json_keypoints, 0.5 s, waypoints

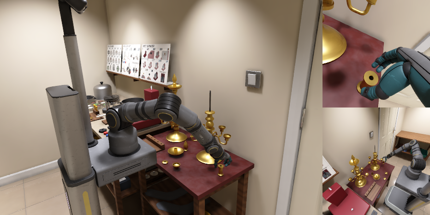R 497 -195 61, 8 30 -95, 97 -25 0, 44, tips 13 11 104, 20 68 106, 5 67 105. Base. Camera -271 -860 704, 51 80 -31, 83 -55 -6
{"arm": {"points": [487.2, -231.2, 175.2, 465.4, -187.3, 61.0, 527.7, -203.2, 61.1], "thumb": [12.6, 10.7, 104.4], "index": [20.0, 67.9, 105.6], "middle": [5.1, 67.1, 105.3]}, "base": [0.0, 0.0, 0.000]}

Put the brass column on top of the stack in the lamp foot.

{"arm": {"points": [486.9, -231.1, 146.4, 465.2, -187.2, 32.3, 527.4, -203.2, 32.3], "thumb": [12.6, 10.3, 104.4], "middle": [5.1, 68.1, 105.3]}}
